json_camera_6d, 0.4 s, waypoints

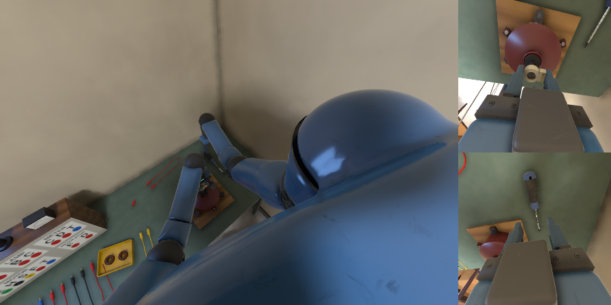R -105 -24 996, 0 57 82, 77 -53 36, 52. L -133 164 844, 0 56 83, 76 -53 36, 43. Base. Camera 960, 0 -56 -83
{"right": {"position": [-0.105, -0.024, 0.996], "rotation": [-0.641, -0.634, 0.433, 0.768, -0.527, 0.364], "gripper": 0.052}, "left": {"position": [-0.133, 0.164, 0.844], "rotation": [-0.644, -0.632, 0.431, 0.765, -0.532, 0.364], "gripper": 0.043}, "base": [0.000, 0.000, 0.000]}

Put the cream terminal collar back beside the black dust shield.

{"right": {"position": [-0.105, -0.024, 0.995], "rotation": [-0.640, -0.634, 0.433, 0.768, -0.527, 0.364], "gripper": 0.052}, "left": {"position": [-0.133, 0.182, 0.872], "rotation": [-0.644, -0.633, 0.429, 0.765, -0.532, 0.363], "gripper": 0.038}, "base": [0.000, 0.000, 0.000]}
